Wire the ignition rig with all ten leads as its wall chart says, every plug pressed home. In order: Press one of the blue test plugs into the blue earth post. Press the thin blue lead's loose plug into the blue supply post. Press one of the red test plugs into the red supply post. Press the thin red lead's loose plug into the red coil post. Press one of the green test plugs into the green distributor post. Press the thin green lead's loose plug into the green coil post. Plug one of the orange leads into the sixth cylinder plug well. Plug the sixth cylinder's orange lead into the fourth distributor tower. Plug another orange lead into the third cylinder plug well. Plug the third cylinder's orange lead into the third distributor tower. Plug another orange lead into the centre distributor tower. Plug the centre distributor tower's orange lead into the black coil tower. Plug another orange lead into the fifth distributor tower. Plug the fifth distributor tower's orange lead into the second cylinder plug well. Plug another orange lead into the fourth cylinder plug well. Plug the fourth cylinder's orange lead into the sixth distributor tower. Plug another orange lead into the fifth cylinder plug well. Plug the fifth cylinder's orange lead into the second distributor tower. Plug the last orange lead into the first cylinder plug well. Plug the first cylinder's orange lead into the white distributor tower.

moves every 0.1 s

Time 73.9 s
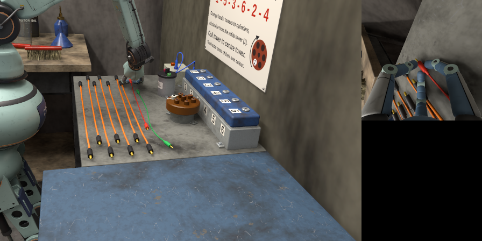C525 R453636633480570569519572433018t500482647i515507646m486506646e435514566

hold
Rt500505500i495500501
Rt500501499i498501499m502501499
Rt500503498i494499497m505499497
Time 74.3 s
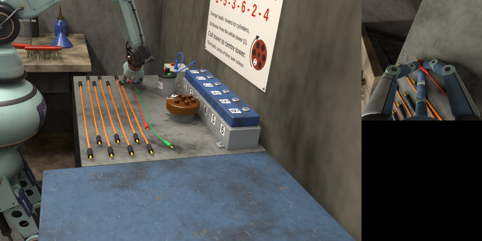C525 R453636633480569569519572433011t500487646i513504647m488505647e435514566

Rt500505497i491498495m508497495
hold
hold
hold
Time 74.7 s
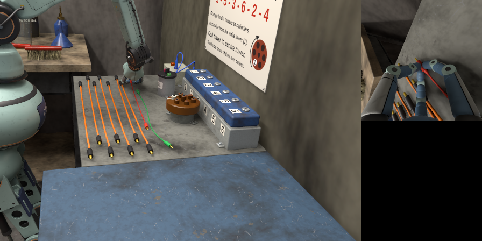C525 R453637633480569569519572433007t500490644i512504645m489504645e435514566

hold
hold
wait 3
R500498500
R500494500m508499497
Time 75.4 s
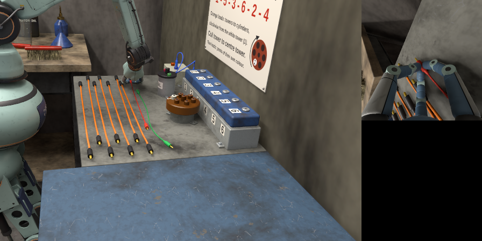C525 R453636633480569569519572433007t500490644i512504645m489504645e434514566

R500484500
R499478500
R500484500m508498496
R500495500
